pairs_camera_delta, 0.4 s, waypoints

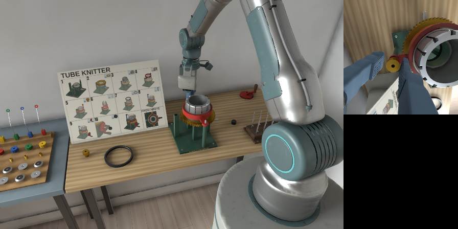R 79 -80 1065, 2 81 59, -19 59 -79, 33. Base. Camera 727, -3 -80 -60

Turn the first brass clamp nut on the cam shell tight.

position x=+13 y=-2 z=+3 rotation rx=-1.1 ry=-44.1 rz=-32.4 | base forward=+0 left=+0 turn_left=+0.0
